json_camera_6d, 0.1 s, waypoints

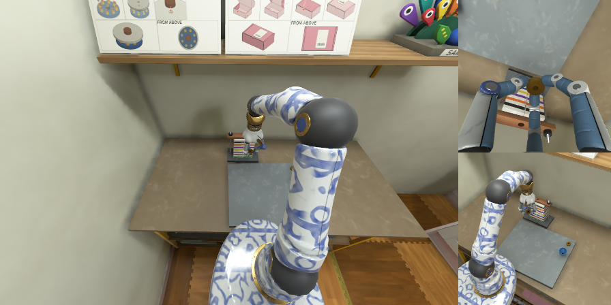R 106 -8 757, 0 66 75, -99 -11 10, 24, tips 0 -20 146, 19 10 146, -16 9 146. Base. Camera 776, 0 -66 -75
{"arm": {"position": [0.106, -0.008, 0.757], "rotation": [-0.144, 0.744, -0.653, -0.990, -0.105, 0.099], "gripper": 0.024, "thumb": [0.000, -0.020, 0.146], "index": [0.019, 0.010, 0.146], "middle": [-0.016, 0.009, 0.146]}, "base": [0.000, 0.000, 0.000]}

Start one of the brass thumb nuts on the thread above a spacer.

{"arm": {"position": [0.115, -0.039, 0.764], "rotation": [0.103, 0.748, -0.656, -0.995, 0.080, -0.065], "gripper": 0.010, "thumb": [0.000, -0.013, 0.143], "index": [0.009, 0.005, 0.142], "middle": [-0.007, 0.004, 0.141]}, "base": [0.000, 0.000, 0.000]}
